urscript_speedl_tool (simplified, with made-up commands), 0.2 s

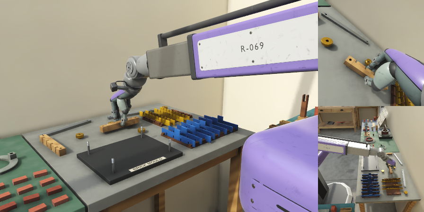R -141 311 912, 0 100 0, -62 0 78, 16, tips 15 32 121, 24 62 123, 6 63 123, -8 29 72, -17 30 62. Base. Camera 337, 0 27 96, 100 1 0

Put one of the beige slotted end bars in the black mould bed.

speedl(in_tool([0.002, 0.000, -0.130, 0.00, 0.00, 0.00]), a=5)
rq_move(253)
set_thumb([0.000, 0.000, 0.000])
set_index([0.000, 0.000, 0.000])
set_middle([0.000, 0.000, 0.000])
set_ring([0.001, -0.003, -0.011])
set_little([0.001, -0.001, -0.007])
set_base([0.000, 0.000, 0.00])
